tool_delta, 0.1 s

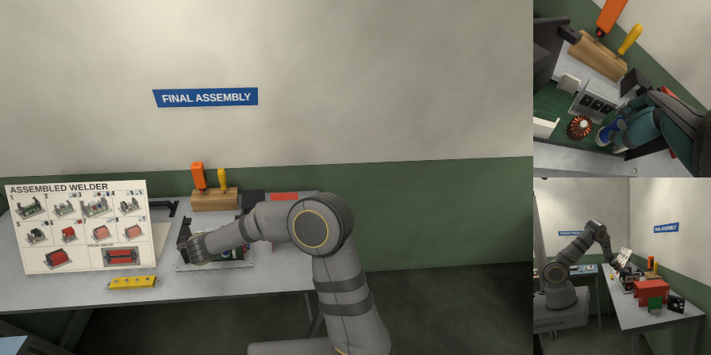R -143 642 421, -6 99 12, 32 -9 94, 18, tips 13 23 105, 17 53 105, 4 54 105. Base. Camera 713, 0 64 77, 100 0 0

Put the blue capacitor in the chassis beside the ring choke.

R500500506500500500485t501517494i499488496m500493498 B500500500
